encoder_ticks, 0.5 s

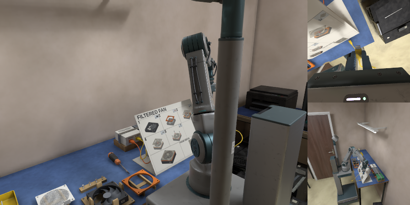R joints 26 24 -36 94 10 73 -40, 338 -387 254, -13 6 -99, -40 -92 -1, 15. Torso joints 558. Base. Camera -327 590 612, 73 -62 -28, -66 -75 -3
2342,2326,1642,3117,2160,2879,1595,15,558,0,0,2048

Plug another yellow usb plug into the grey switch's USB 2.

2418,2532,1695,2797,2230,2995,1604,0,558,0,0,2048
